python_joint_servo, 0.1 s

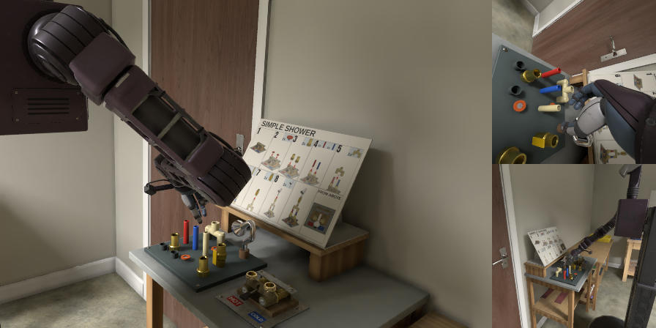R joints 45 27 -89 112 5 -69 35, 422 15 126, 31 -26 -91, 63 77 0, 32, tips 13 17 105, 20 62 105, 5 62 105, -8 34 56, -18 33 50. Torso joints 834. Base. Camera -124 -842 513, 61 76 -23, 79 -62 6
arm.servo_j([0.782, 0.475, -1.552, 1.949, 0.086, -1.212, 0.616])
arm.gripper.move(0.032)
arm.move_thumb(0.013, 0.017, 0.105)
arm.move_index(0.020, 0.062, 0.105)
arm.move_middle(0.005, 0.062, 0.105)
arm.move_ring(-0.008, 0.034, 0.056)
arm.move_little(-0.018, 0.033, 0.050)
torso.move(0.834)
base.move(0.000, 0.000, 0.000)

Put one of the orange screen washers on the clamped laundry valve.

arm.servo_j([0.747, 0.465, -1.560, 1.914, 0.059, -1.179, 0.631])
arm.move_middle(0.005, 0.061, 0.105)
